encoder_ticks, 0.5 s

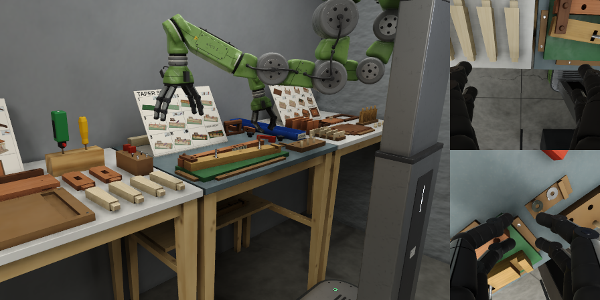R joints -21 16 61 14 128 131 -84, 528 -44 94, -17 -15 -97, -53 -82 22, 27, tips 19 -22 147, 18 21 146, -18 21 146, -18 -21 146. L joints 45 3 83 32 72 -162 117, 411 529 242, 0 0 -100, 0 -100 0, 126, tips 18 74 147, 18 -74 147, -18 -74 147, -18 74 147. Torso joints 806. Base. Camera -491 1182 436, 70 -66 -27, -69 -73 1
1805,2232,2741,2211,3502,3535,1097,27,19,-22,147,18,21,146,-18,21,146,-18,-21,146,2562,2077,2992,2411,2869,210,3378,126,18,74,147,18,-74,147,-18,-74,147,-18,74,147,806,0,0,2048

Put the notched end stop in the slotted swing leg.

1887,2277,2734,2108,3504,3448,605,27,19,-22,147,18,22,147,-18,22,146,-18,-22,146,2562,2078,2993,2410,2869,209,3378,126,18,74,147,18,-74,147,-18,-74,147,-18,74,147,806,0,0,2048
